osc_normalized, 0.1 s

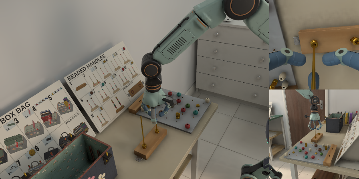R 505 145 911, -1 0 -100, 75 66 -1, 29, tips 0 -23 132, 20 11 133, -20 11 132. Base. Camera 232 906 1610, 35 -75 -56, -93 -36 -10

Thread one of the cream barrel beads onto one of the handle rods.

[0.000, 0.000, 0.081, 0.000, 0.000, 0.000, 0.59, 0.000, 0.000, 0.000, 0.000, 0.000, 0.000, 0.000, 0.000, 0.000, 0.000, 0.000, 0.000]
